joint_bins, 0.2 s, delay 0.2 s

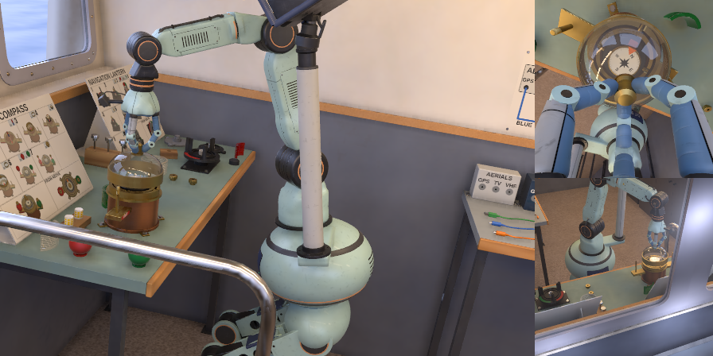R joints -33 4 94 -7 74 128, 369 220 214, -1 -1 -100, -6 -100 2, 17, tips 0 -16 146, 16 9 146, -14 8 146. Torso joints 151. Base. Camera -156 1720 705, 11 -94 -32, -98 -17 14

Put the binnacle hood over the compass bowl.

129 129 132 128 123 128 5 128 128 128 128 128 128 128 128 128 128 128 128 128
